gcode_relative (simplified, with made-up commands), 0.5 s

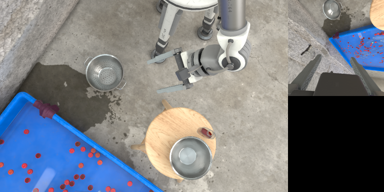R 457 133 743, 42 -54 -73, 57 78 -26, 80. Camera 612 201 1438, -12 -9 -99, -57 82 -1

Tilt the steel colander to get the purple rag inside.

G91 G1 X0.1 Y0.2 Z-49.3
